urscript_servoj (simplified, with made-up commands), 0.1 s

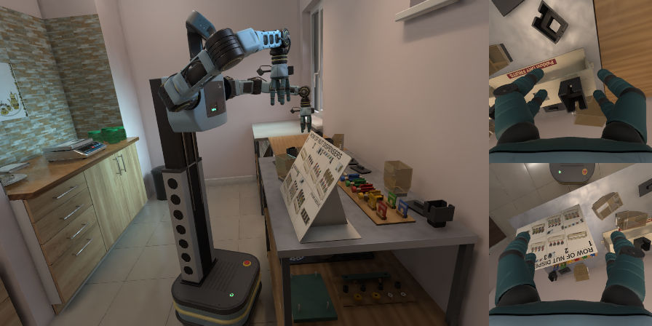R joints 116 20 -90 94 116 -97 -14, 411 -18 410, 0 0 -100, 0 100 0, 112, tips 19 -66 131, 19 66 131, -19 66 131, -19 -66 131. L joints 91 82 -101 83 -89 79 92, 446 528 186, 3 0 -100, -2 100 0, 76, tips 19 46 130, 19 -46 131, -19 -46 131, -19 46 131. Torso joints 756. Base. Camera 627 -1050 494, -34 89 -30, 94 33 -9
right: servoj([2.0333, 0.3524, -1.5736, 1.6461, 2.0182, -1.6909, -0.2498])
right: rq_move(0)
right: set_thumb([0.019, -0.066, 0.131])
right: set_index([0.019, 0.066, 0.131])
right: set_middle([-0.019, 0.066, 0.131])
right: set_ring([-0.019, -0.066, 0.131])
left: servoj([1.5875, 1.4249, -1.7623, 1.4460, -1.5522, 1.3702, 1.6121])
left: rq_move(82)
left: set_thumb([0.019, 0.046, 0.130])
left: set_index([0.019, -0.046, 0.131])
left: set_middle([-0.019, -0.046, 0.131])
left: set_ring([-0.019, 0.046, 0.131])
set_torso([0.756])
set_base([0.000, 0.000, 0.0000])

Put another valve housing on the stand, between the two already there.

right: servoj([2.0324, 0.3520, -1.5747, 1.6437, 2.0164, -1.6908, -0.2523])
left: servoj([1.5401, 1.5604, -1.7823, 1.6485, -1.5901, 1.3225, 1.3337])
left: rq_move(81)
set_base([0.000, 0.000, -0.0002])
